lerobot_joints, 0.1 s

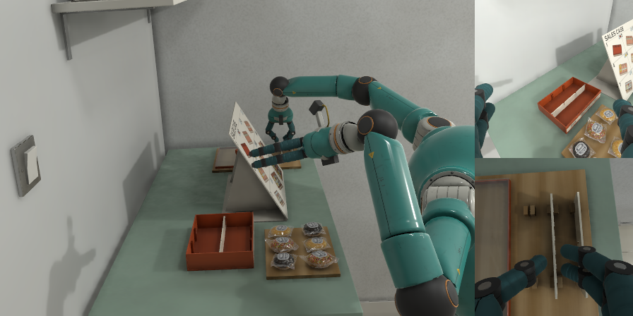R joints 129 80 -107 52 -90 81 -17, 623 -606 84, 12 -40 -91, -97 -26 -1, 14, tips 0 -16 145, 12 15 147, -12 15 146. L joints 24 84 69 133 101 -77 108, 404 302 313, 83 -42 -35, -49 -86 -14, 126, tips 0 75 145, 12 -74 147, -12 -74 147. Torso joints 357. Base. Camera 142 1418 671, 29 -91 -30, -96 -29 -6
{"right_j1.pos": 129.1, "right_j2.pos": 80.2, "right_j3.pos": -106.5, "right_j4.pos": 52.3, "right_j5.pos": -90.4, "right_j6.pos": 80.9, "right_j7.pos": -16.7, "right_grip.pos": 11, "right_thumb_x.pos": 0.0, "right_thumb_y.pos": -16.2, "right_thumb_z.pos": 145.0, "right_index_x.pos": 11.5, "right_index_y.pos": 15.4, "right_index_z.pos": 146.8, "right_middle_x.pos": -11.5, "right_middle_y.pos": 14.9, "right_middle_z.pos": 146.3, "left_j1.pos": 24.0, "left_j2.pos": 84.2, "left_j3.pos": 69.4, "left_j4.pos": 133.1, "left_j5.pos": 100.6, "left_j6.pos": -77.4, "left_j7.pos": 107.9, "left_grip.pos": 100, "left_thumb_x.pos": 0.0, "left_thumb_y.pos": 75.2, "left_thumb_z.pos": 145.4, "left_index_x.pos": 11.5, "left_index_y.pos": -74.1, "left_index_z.pos": 146.5, "left_middle_x.pos": -11.5, "left_middle_y.pos": -74.1, "left_middle_z.pos": 146.5, "t1.pos": 356.8, "forward.pos": 0.0, "left.pos": 0.0, "turn_left.pos": 0.0}

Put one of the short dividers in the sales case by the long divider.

{"right_j1.pos": 126.4, "right_j2.pos": 80.5, "right_j3.pos": -106.4, "right_j4.pos": 54.1, "right_j5.pos": -90.2, "right_j6.pos": 78.2, "right_j7.pos": -14.9, "right_grip.pos": 11, "right_thumb_x.pos": 0.0, "right_thumb_y.pos": -16.2, "right_thumb_z.pos": 145.0, "right_index_x.pos": 11.5, "right_index_y.pos": 15.4, "right_index_z.pos": 146.8, "right_middle_x.pos": -11.5, "right_middle_y.pos": 14.6, "right_middle_z.pos": 146.2, "left_j1.pos": 24.0, "left_j2.pos": 84.2, "left_j3.pos": 69.4, "left_j4.pos": 133.1, "left_j5.pos": 100.6, "left_j6.pos": -77.4, "left_j7.pos": 107.9, "left_grip.pos": 100, "left_thumb_x.pos": 0.0, "left_thumb_y.pos": 75.2, "left_thumb_z.pos": 145.4, "left_index_x.pos": 11.5, "left_index_y.pos": -74.1, "left_index_z.pos": 146.5, "left_middle_x.pos": -11.5, "left_middle_y.pos": -74.1, "left_middle_z.pos": 146.5, "t1.pos": 356.8, "forward.pos": 0.0, "left.pos": 0.0, "turn_left.pos": 0.0}
